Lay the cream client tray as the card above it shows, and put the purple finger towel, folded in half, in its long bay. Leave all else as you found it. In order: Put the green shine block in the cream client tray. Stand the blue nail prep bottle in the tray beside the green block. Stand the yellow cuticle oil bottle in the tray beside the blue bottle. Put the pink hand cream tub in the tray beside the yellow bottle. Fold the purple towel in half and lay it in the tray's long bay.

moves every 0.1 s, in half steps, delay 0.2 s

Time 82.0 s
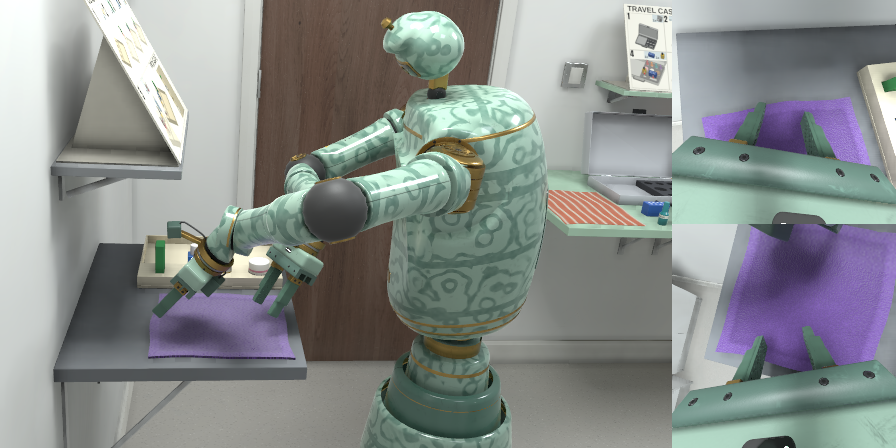C519 R478654569454584472447499585050e492613656 L434656564440579514522500598049e505581504

R502506499 L503504501
R503524498500502500500 L503522501500502500500
R508536497500504500500 L504534499
R506530498 L504530499500502500500
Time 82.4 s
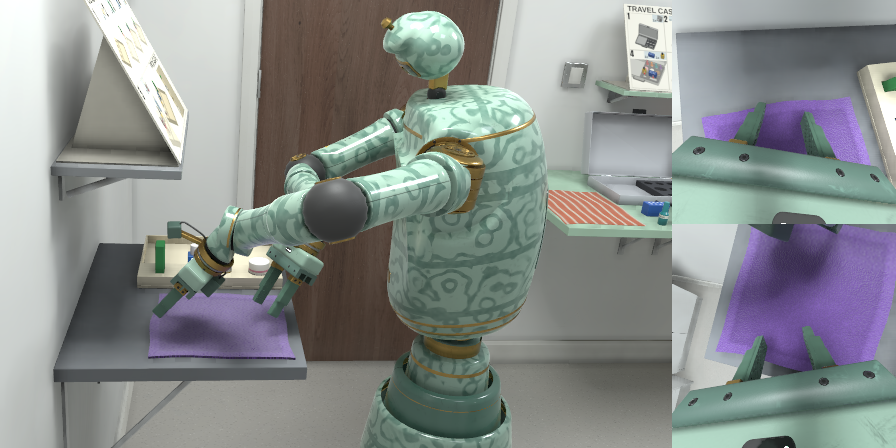C519 R478654569454584471447499585050e492614656 L434656564440579514522500598049e505581504

R504522499 L503522501
R502518499 L500516500e493504507
R500514500 L500512500
L500506500
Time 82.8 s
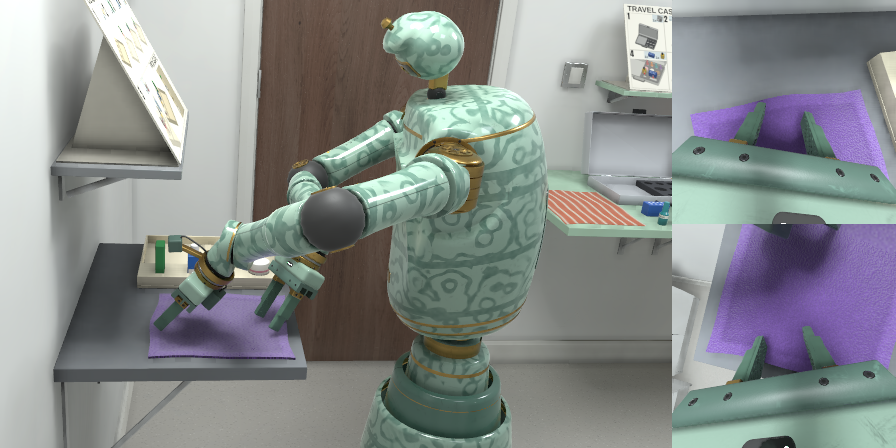C519 R479661568453584472448499586050e494617655 L434663564440579515524500597049e505585504

R500506500 L500506500
hold
hold
R498504501500500500490 L500506500500500500490
R498504501500500500490 L497506499500500500490
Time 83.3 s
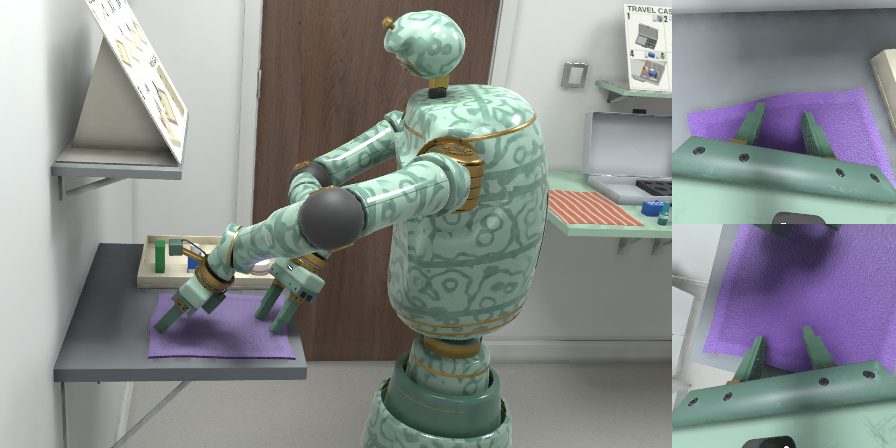C519 R479662568453584472448500586050e495617655 L434664564440578515524500597049e504585505

R497504499502500499490 L497506499501500497490
R496504501502500499490 L497504499501500497490
R494504502500500500490 L494504499500500500490
R494504502500502500490 L494506499500500500490
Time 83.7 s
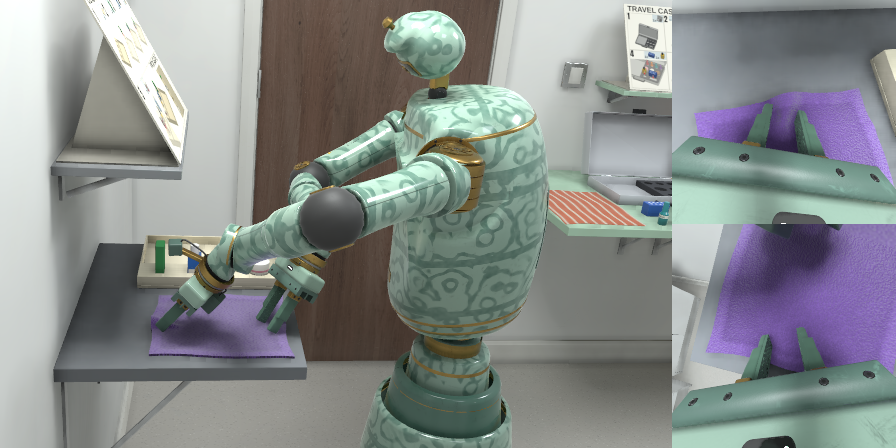C519 R479662568453584472448500585031e495617656 L434664564440578515524500597030e504585505

R494504502502502499490 L496504501500500500490
R496504501502500499490 L494504499500500500490
R496504501500500500492 L494504499500500500495
R496504501500500500494 L493504500500500500494
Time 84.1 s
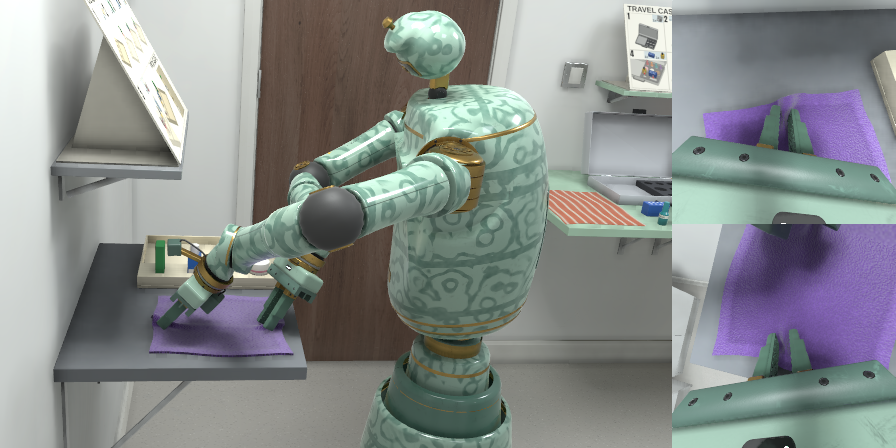C519 R478662568453584472448500586012e495617656 L434664564440578515524500597012e504585505

R494504499
R494504499
L492506498
R494504499
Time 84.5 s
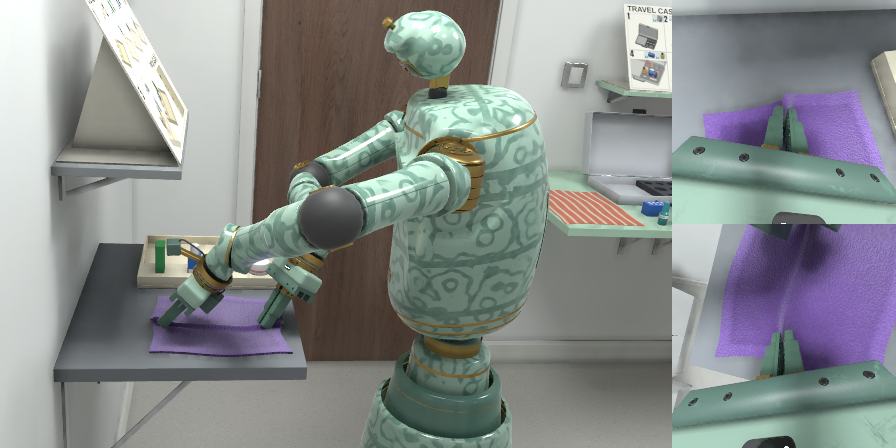C519 R478662568453584472448500586004e495617656 L434664564440578515524500597005e504585505

L492504498500500500490
R496504501
hold
hold
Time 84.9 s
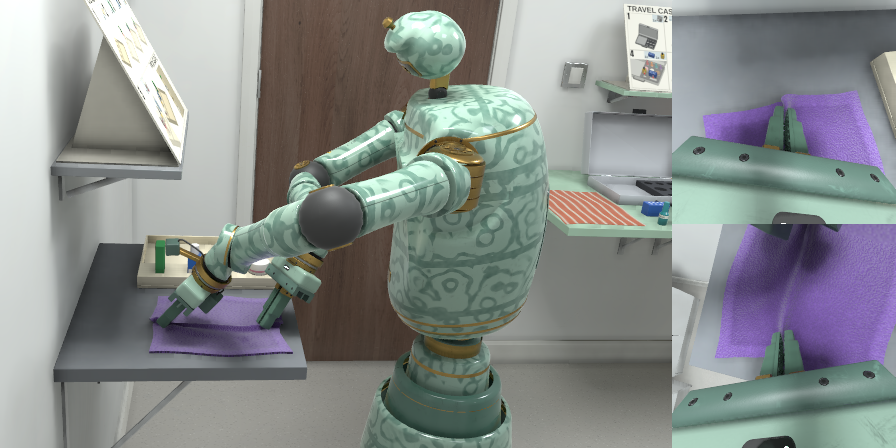C519 R478662568453584472448500586004e495617656 L433664564440579515524500597004e504585505

R504482502 L502482499
R511458502 L510458501
R511442502 L509442503
R508434504 L505432504
R504426509500502500500e483460500 L503424508e508458497
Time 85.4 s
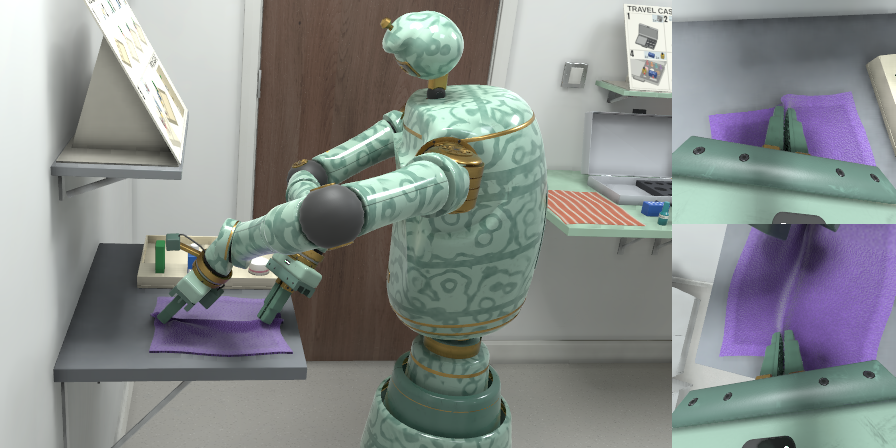C519 R478658568453584472448500586004e494616656 L434660564440579515524500597004e505583504

R501420516 L503420515500498500500
R506416527500504500500 L505414525
R509414538500506500500 L507410536500498500500
R510414551502506499500 L511410548
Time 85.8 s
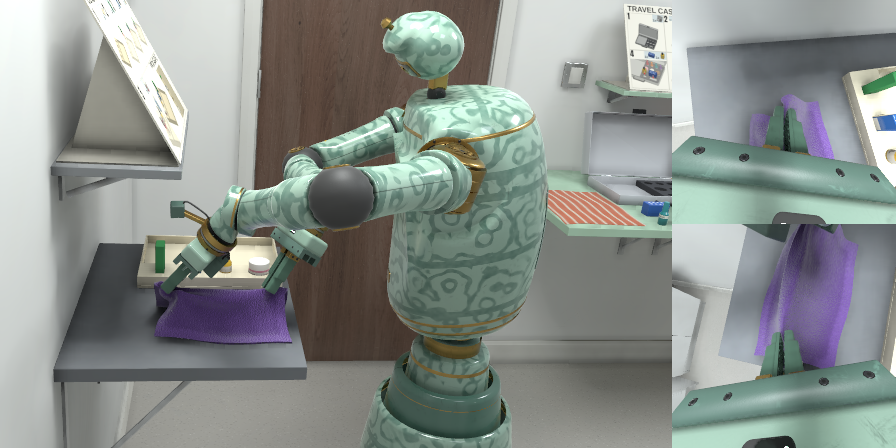C519 R479642570453584472449500586004e490608656 L435645566440578515523500597004e507575503

R513420562502506499500e485462517 L514416560500498500500e480442535
R515428572500506500500e475430548 L518424573
R517436583500506500500e471408565 L519432581500498500500
R512446593502506499500e480422574 L513444590500498500500
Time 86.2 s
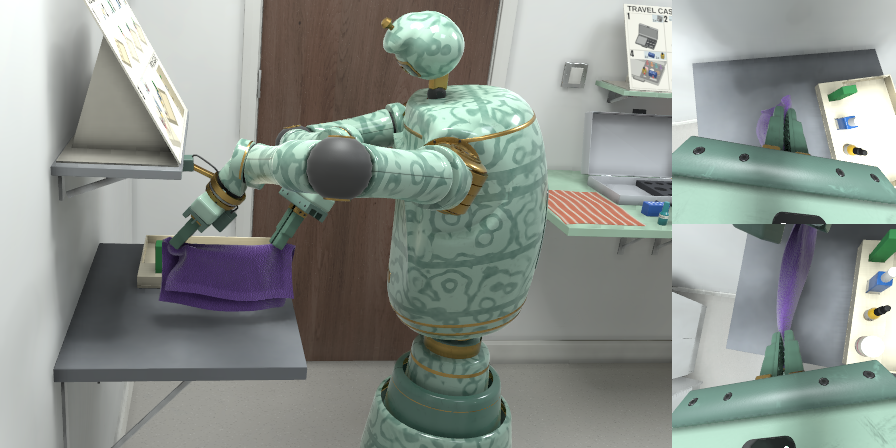C519 R482624581452584474453500588004e486598661 L437626575440578514522500598004e505564507

R506460598502506499500e487446581 L506456595500498500500
R496476602502508499500e492466592 L498474600500498500500
R489490606502508499500e499482599 L491488605500498500500
R486498608502508499500e505498608 L487496605500498500500
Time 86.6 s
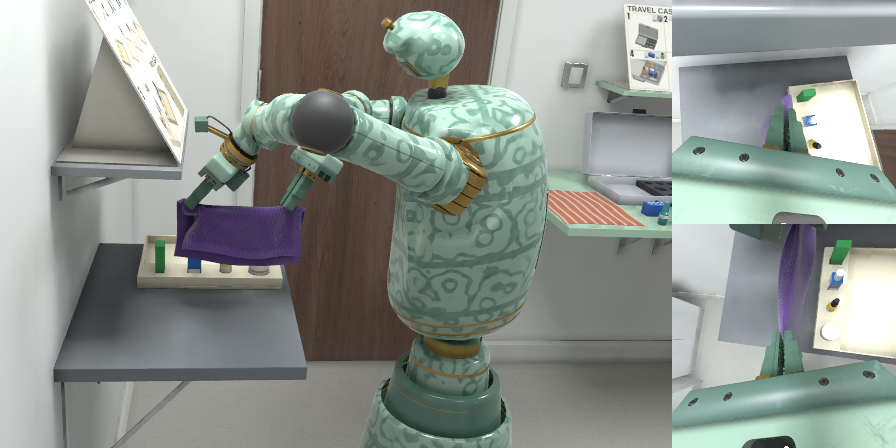C519 R484612600451583476456500590004e481582677 L439614594439579512520500598004e497552522

R485502607502506499500e514512606 L484500602
R481516593502506499500e519532596 L480514588503498501500
R474532573502506499500 L474530568
R462550537 L462548533
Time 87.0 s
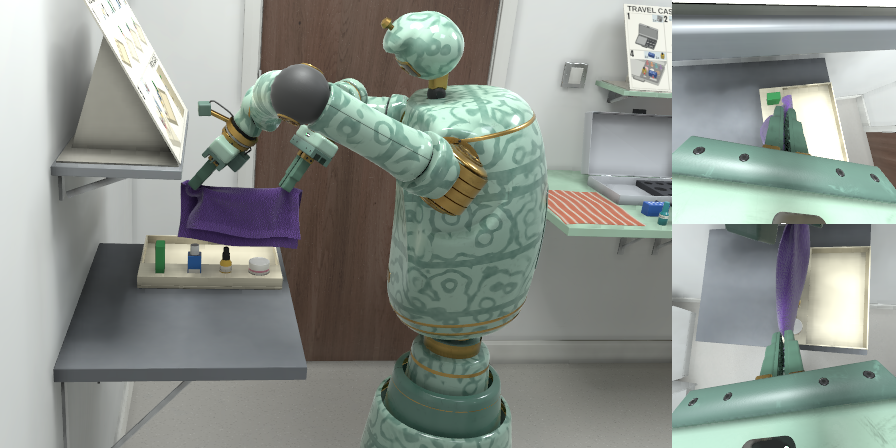C519 R482611623449583478460500592004e482582700 L437613617439579511518501598004e489548544

R453560505 L451556502
R445556486e513586494 L441552484
R443546483 L442544481
R464544490 L463542489
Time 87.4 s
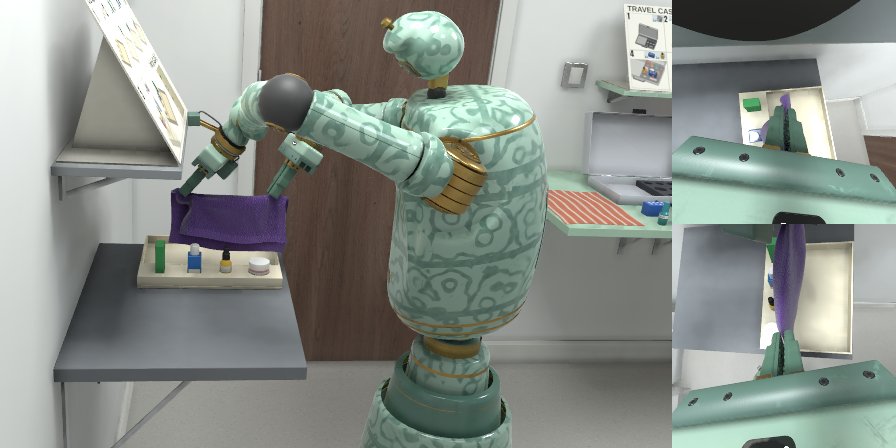C519 R474620632449584480462500593004e486596711 L429622626440579511517500598004e483556554

R488544501 L488542501
R496536527 L496534527
R495530554 L493526553
R492534570e550538567 L490532572
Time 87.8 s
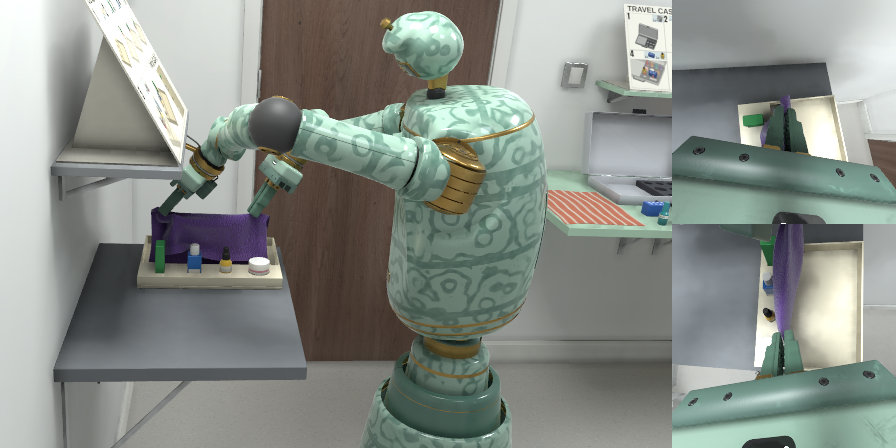C519 R465630631449584480462499593004e489609710 L420632624440579511518500598004e480565555

R491544576e563542571 L489542577
R492556573e571542570 L490556574
R492568570 L491566569
R494570559 L491568559
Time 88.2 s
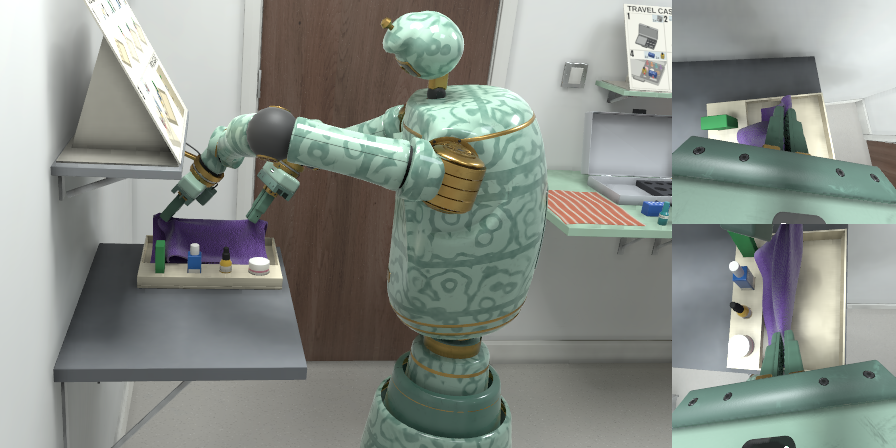C519 R463638645449584480462500593004e500617723 L418640638440579511518500598004e479572569

R495564547 L492562546
R497550531 L494548531
R499536520 L498534518
R501520509499500498500 L498518508
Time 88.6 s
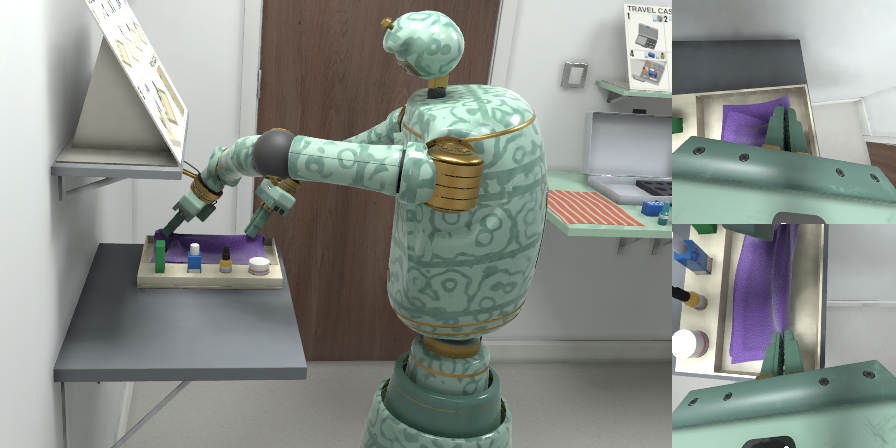C519 R461653658449584480462499593004e515624735 L417655651440579511518500598004e480585584

hold
L500500500500498500500
R502500499
hold
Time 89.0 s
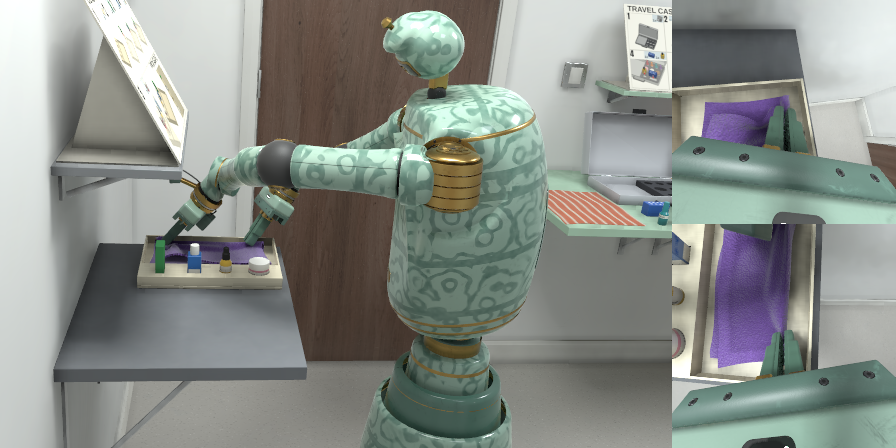C519 R461658661449584479462500593004e518625737 L416659654439579511518500598004e482590588

hold
R502498499502500499511 L500496500500500500511e501490502
R503496501 L500494500
R502492499500500500500 L502494499
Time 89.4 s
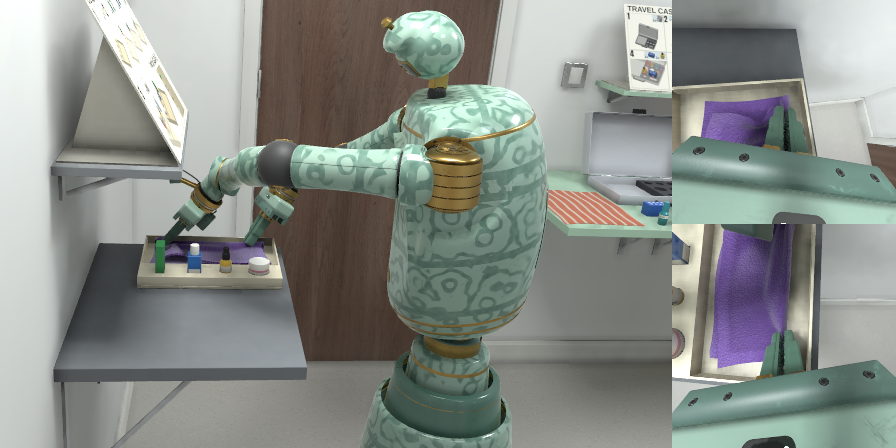C519 R461658661449584480462500593004e518625737 L416660654439579510517500599004e482590589

R502488499 L502490496
R506474501 L508474494
R509458506500500500507 L517458493500502500506
R505446518 L523444487
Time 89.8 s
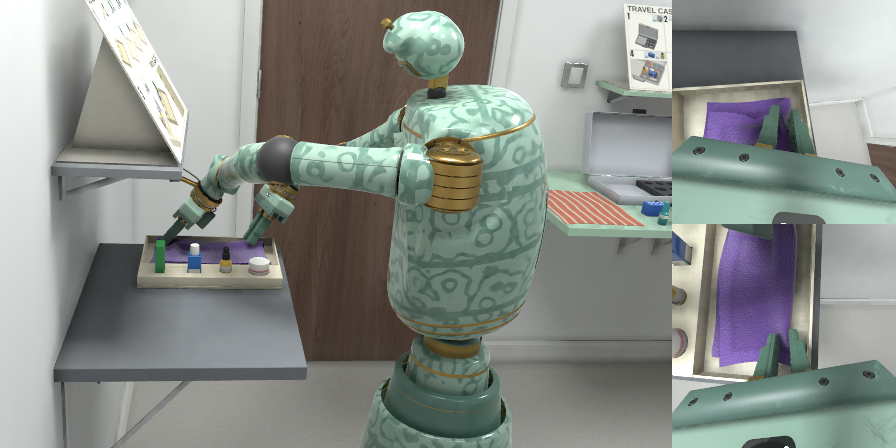C519 R461656660449584480462500593015e518624737 L416658653439579510517500599015e482588588

R496440534500500500505 L524434482500500500506
R481438551 L525424473
R474442561500500500503 L526420468500500500503e499432455
R473450557 L524428467e504434459
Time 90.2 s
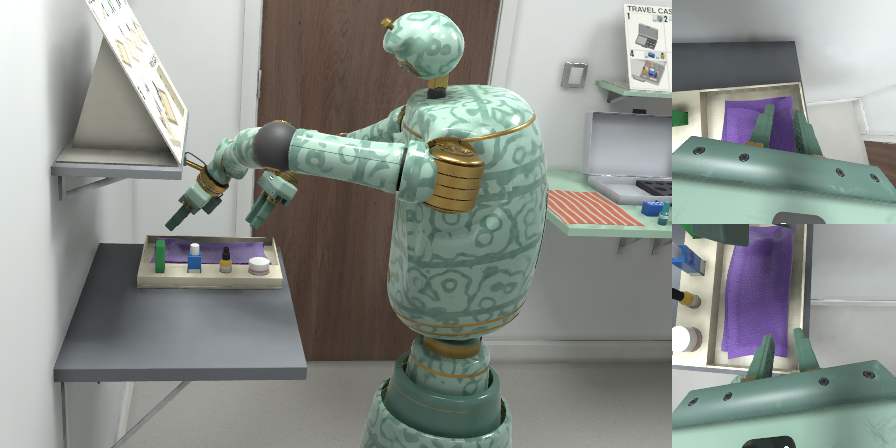C519 R462646665449584480462499593027e517617741 L420647651439579511518500598027e480578582

R479462543 L518446473e505454468
R488480525 L509470484
R497492509
hold
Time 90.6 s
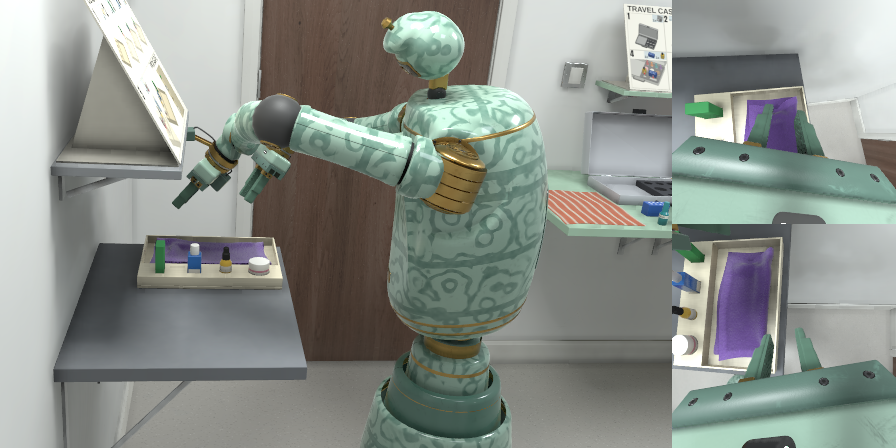C519 R457635676449584479462500592030e520609747 L425632644439578511518500598030e480566573

hold
hold
hold
R501500497
hold
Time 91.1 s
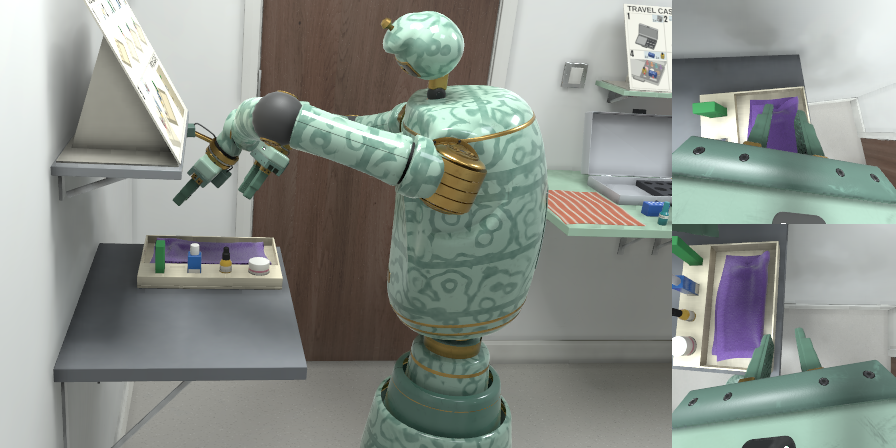C519 R456634678449584480462500593030e521608748 L425631644439579511517500598030e480565572

R501500497
R502500499
hold
hold
